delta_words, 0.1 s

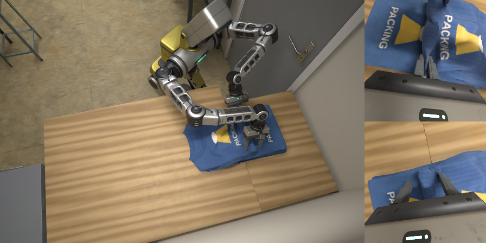R 387 1131 331, 5 87 -49, -97 -6 -22, 69. L 330 1140 505, 23 76 -61, -96 8 -26, 8. Base. Camera 1223, 2 93 38, 100 -3 0

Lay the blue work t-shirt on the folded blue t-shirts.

R left 2 down 6 near 2 tipaway 0 L right 0 tipaway 0 close 4 B500500500
